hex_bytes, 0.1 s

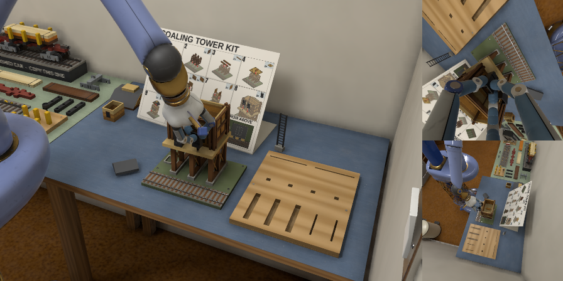R -34 569 864, 22 90 37, -97 22 3, 11, tips 0 -19 146, 3 2 145, -15 10 146. Base. Camera 733, 1 56 83, 100 -1 0

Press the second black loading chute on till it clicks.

7F47F88138017F27F1FFF800800800800800800800800800800800800
